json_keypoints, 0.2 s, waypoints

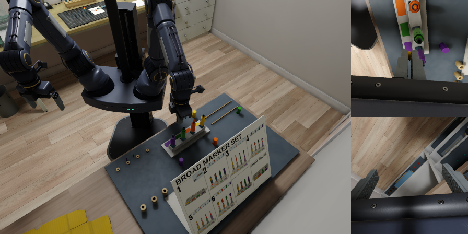R 390 -200 1077, 0 0 -100, 0 100 0, 110. L 367 345 1024, 0 -1 -100, 88 48 0, 5. Base. Camera 905 366 1726, -62 -4 -78, -9 100 2
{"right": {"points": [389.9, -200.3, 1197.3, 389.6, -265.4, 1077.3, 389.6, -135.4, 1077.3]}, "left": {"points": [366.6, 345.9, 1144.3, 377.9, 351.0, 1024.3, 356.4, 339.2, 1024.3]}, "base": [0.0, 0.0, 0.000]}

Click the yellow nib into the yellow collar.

{"right": {"points": [389.8, -200.2, 1197.4, 389.7, -265.3, 1077.4, 389.6, -135.3, 1077.4]}, "left": {"points": [336.4, 391.6, 1157.6, 345.3, 396.2, 1037.6, 327.7, 386.6, 1037.6]}, "base": [0.1, -0.1, 0.000]}
